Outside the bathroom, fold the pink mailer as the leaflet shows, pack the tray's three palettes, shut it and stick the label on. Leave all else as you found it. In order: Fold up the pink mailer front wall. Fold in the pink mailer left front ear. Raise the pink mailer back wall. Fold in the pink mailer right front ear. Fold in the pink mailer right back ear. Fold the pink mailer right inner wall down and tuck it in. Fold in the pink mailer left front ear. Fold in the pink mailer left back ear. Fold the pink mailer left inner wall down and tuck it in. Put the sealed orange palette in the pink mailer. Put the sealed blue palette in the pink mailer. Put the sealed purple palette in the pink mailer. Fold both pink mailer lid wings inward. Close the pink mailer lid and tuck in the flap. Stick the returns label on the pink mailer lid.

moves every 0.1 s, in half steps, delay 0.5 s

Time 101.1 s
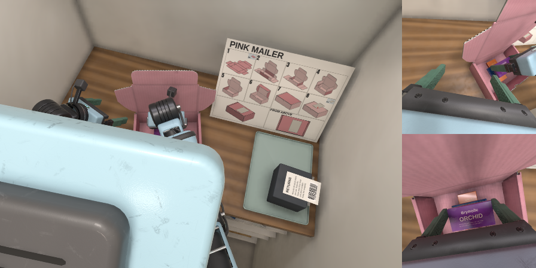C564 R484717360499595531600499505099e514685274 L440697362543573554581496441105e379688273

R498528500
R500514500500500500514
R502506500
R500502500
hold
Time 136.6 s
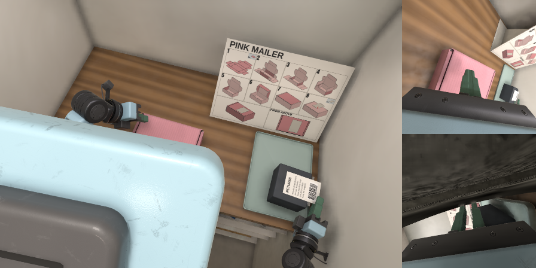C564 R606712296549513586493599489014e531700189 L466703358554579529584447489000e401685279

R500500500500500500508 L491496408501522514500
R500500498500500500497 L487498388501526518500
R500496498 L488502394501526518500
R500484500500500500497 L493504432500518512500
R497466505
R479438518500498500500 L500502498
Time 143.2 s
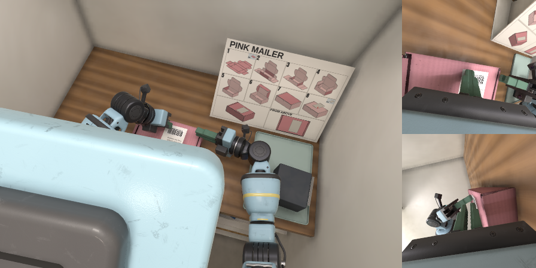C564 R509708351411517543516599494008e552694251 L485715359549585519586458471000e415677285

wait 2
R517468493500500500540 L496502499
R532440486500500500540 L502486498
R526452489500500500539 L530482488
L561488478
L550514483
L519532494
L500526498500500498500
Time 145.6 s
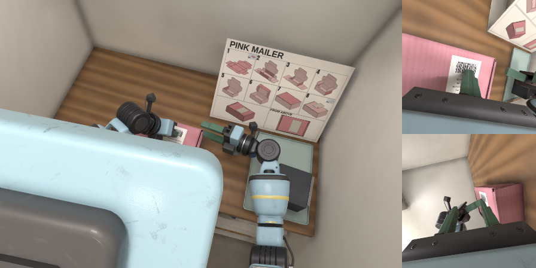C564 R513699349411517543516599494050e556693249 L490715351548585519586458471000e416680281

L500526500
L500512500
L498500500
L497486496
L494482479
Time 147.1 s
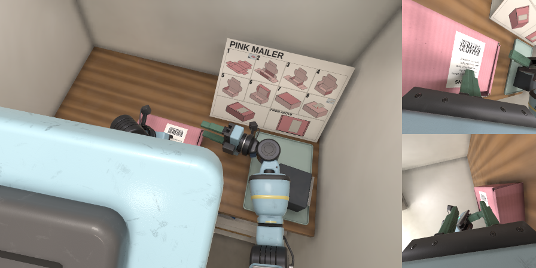C564 R513699349411517543516599494050e556693249 L488715340549585519586458471000e411688275

L498532488
L502526500
L500510500
L500498500
L500480500498500502540
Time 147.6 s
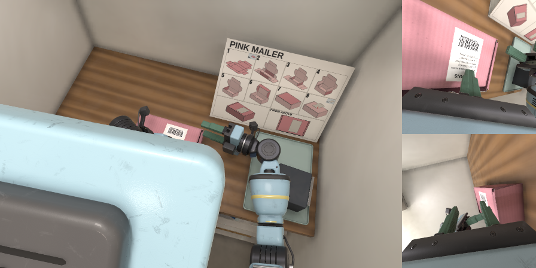C564 R513699349411517543516599494050e556693249 L486713335548586519586458471000e408690272

L492448500500500500540
L479424498500500500540
L458428492500500500530
L441440489
L430448487
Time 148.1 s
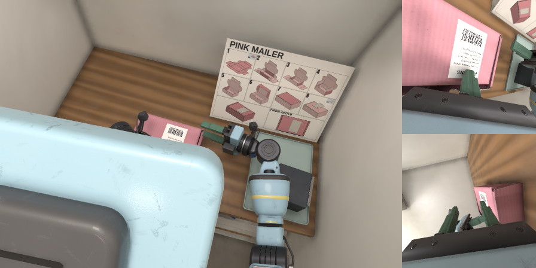C564 R513699349411517543516599493050e556693249 L486715335548585519586458471000e408691271

L432450486
L458468492
L485490497
hold
hold
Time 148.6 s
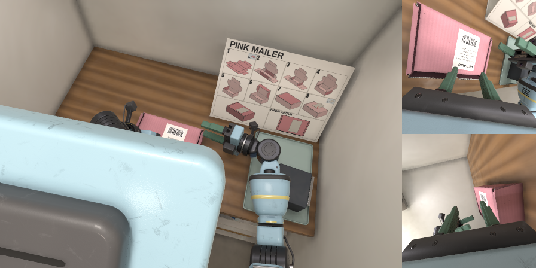C564 R514699349411517543516599494050e556693249 L478699333548585519586458471051e404689274

hold
hold
R500500498
hold
hold
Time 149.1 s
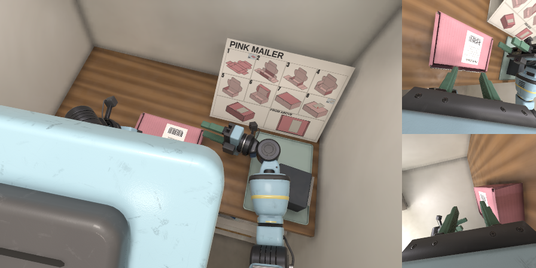C564 R514699349411517543516599494050e556693249 L469692332548586519586458471051e399689275

hold
R513482493
R526462487
R532452484
R528458485
R517472493
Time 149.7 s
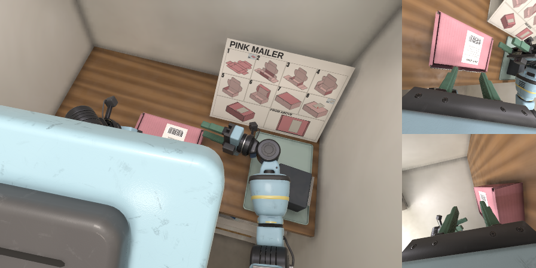C564 R513699349411517543516599494050e556693248 L469692332548586519586458471051e399689275

R506490499
R500500500
hold
hold
hold
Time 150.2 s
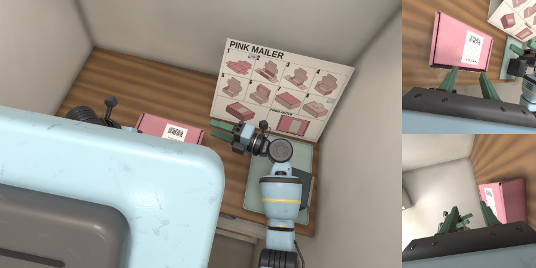C564 R520689346411517543516599493050e562691246 L469692331548586519586458471051e399689275

hold
hold
hold
hold
hold
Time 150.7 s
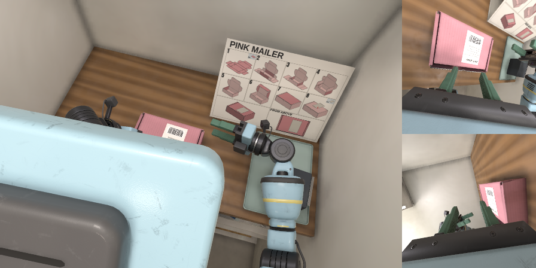C564 R520689346411517543516599494050e562691246 L469692332548586519586458471051e399689275

hold
hold
hold
hold
hold
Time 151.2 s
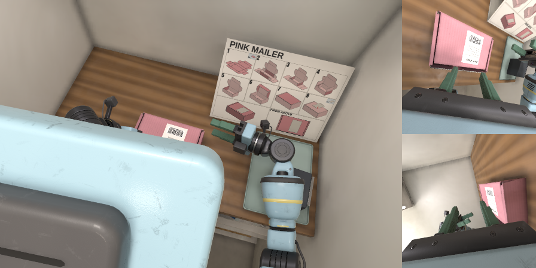C564 R520689346411517543516599494050e562691246 L469692332548586519586458471051e399689275

done
